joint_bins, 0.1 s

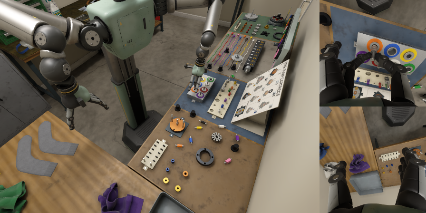R joints 17 131 -13 130 -68 34 36, 324 -456 1267, 0 0 -100, 0 100 0, 126, tips 0 -75 145, 23 74 147, 0 74 147, -23 74 147. L joints 93 53 -117 122 -63 -10 86, 404 228 990, 0 -8 -100, -34 94 -8, 4, tips 0 13 144, 23 -77 145, 0 -9 146, -23 -86 142. Torso joints 897. Base. Camera 822 -515 1789, -46 42 -78, 73 68 -6

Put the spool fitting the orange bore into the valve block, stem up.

128 128 128 128 128 128 128 255 128 128 128 128 128 128 128 128 128 128 128 128 127 128 128 127 129 127 127 0 128 128 128 128 128 128 128 128 128 128 128 128 128 128 128 128
